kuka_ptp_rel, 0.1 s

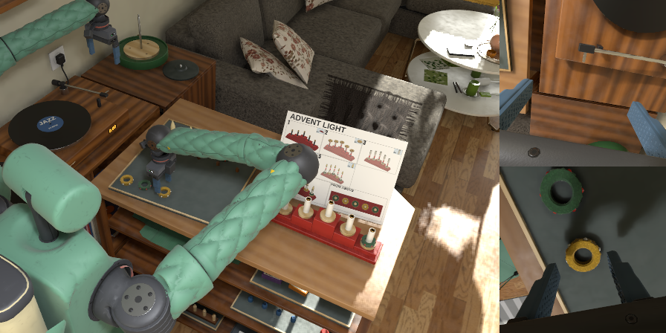R joints 105 18 -107 114 -82 73 0, 609 109 56, 0 0 -100, 100 3 0, 55. L joints 111 57 -97 77 98 -102 20, 860 546 290, 0 0 -100, 0 100 0, 110. Torso joints 495. Camera -399 -708 1361, 66 32 -69, 49 -87 6

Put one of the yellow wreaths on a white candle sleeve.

R: PTP_REL {A1 -0.39, A2 -0.32, A3 -0.93, A4 -0.16, A5 -0.69, A6 -0.88, A7 0.15}
L: PTP_REL {A1 -0.08, A2 0.04, A3 -0.02, A4 0.06, A5 -0.02, A6 0.10, A7 0.01}
SET_torso({t1 1.4})
